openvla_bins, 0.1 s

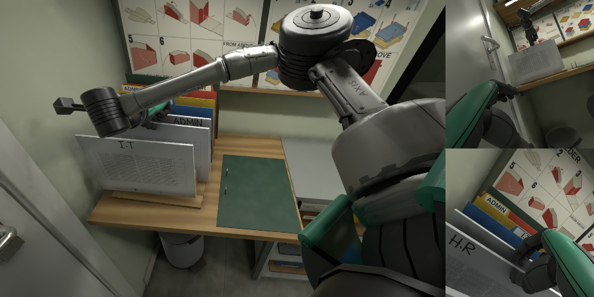R -182 -73 534, 0 41 91, 13 -91 40, 13, tips 15 33 124, 24 61 125, 6 61 126, -10 40 67, -22 39 60. L -298 470 311, 24 -3 97, 14 99 0, 96, tips 15 12 123, 21 -106 124, 4 -106 125, -13 -107 122, -28 -104 102. Base. Head -38 36. Camera 1354, 5 -76 -64

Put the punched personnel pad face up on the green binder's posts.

128 131 131 128 128 128 34 128 128 128 128 128 128 128 128 128 128 128 128 128 128 128 128 128 128 128 128 128 255 128 128 128 128 128 128 128 128 128 128 128 128 128 128 128 128 128 128 128 128
